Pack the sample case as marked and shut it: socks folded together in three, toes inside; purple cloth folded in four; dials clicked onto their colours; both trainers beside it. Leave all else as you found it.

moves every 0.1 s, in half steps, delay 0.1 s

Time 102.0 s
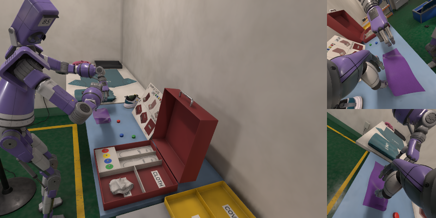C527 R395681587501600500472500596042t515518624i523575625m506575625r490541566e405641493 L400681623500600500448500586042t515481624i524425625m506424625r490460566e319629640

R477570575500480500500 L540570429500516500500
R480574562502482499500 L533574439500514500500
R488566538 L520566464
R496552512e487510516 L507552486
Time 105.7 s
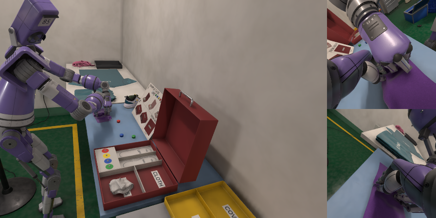C527 R391703602501600501459500591000t514534625i524547624m509551626r490541561e399646508 L408703609500600500458500591000t515461625i523450626m503455624r490460561e330637628

Lr500499497
Rm497487493r500501497
Lr500499498
Lr500499499
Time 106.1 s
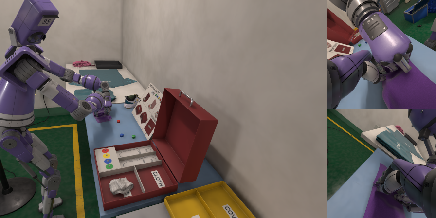C527 R391703602501600501459500591000t513534625i524546624m506551626r490541557e399646508 L408703609500600500458500591000t515461625i523450626m503455624r490459557e330637628

R501500497i497492497r500501499 L500498500
R501478497r500502499 L500476500r499499499
R501450497t505528490 L501448502
R500424500 L501422502m501503498
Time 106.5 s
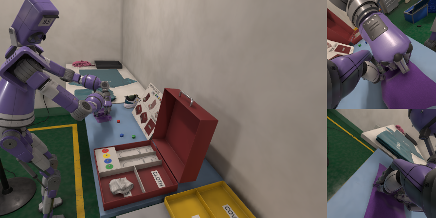C527 R391700602501600500459500591000t513534625i525547625m505550626r490543556e400644507 L408700609500600500458500591000t514458624i524449626m504458622r490457556e329636630

R500414500 L500414500
R500408500 L500408500
R500408500 L500408500
R500408500 L500410500
